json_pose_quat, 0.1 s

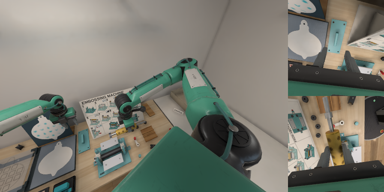R 421 -223 207, 0 -1 -100, -95 32 -1, 31. L 693 21 190, 0 0 -100, -29 -96 0, 47. Base. Camera 118 -60 751, 54 -52 -66, -69 -73 0
{"right": {"position": [0.421, -0.223, 0.207], "rotation": [0.002, 0.583, -0.813, 0.006], "gripper": 0.031}, "left": {"position": [0.693, 0.021, 0.190], "rotation": [0.002, 0.989, -0.145, 0.002], "gripper": 0.047}, "base": [0.000, 0.000, 0.000]}

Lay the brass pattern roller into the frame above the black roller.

{"right": {"position": [0.427, -0.171, 0.213], "rotation": [0.000, 0.583, -0.812, 0.004], "gripper": 0.001}, "left": {"rotation": [0.002, 0.989, -0.144, 0.003]}}
